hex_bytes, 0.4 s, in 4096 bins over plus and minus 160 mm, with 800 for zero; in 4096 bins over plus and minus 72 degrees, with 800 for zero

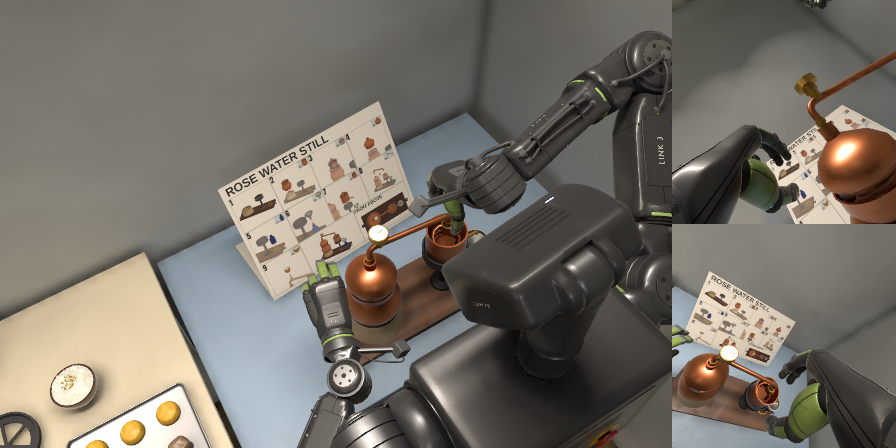R 113 869 641, 1 100 2, -28 -2 96, 53, tips 15 13 125, 23 81 126, 6 81 125, -10 40 66, -21 39 59. L -108 1043 625, -23 57 79, 11 82 -56, 32, tips 15 -24 125, 23 -70 125, 6 -70 125, -10 -40 66, -21 -39 59. Base. Camera 1274, -7 81 59, 100 9 0

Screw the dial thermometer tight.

80080080080080080073280080080080080080080080080080080080080080080075C84273F8008008006298008AC8078007527FF80074D801800800800800800800800800800
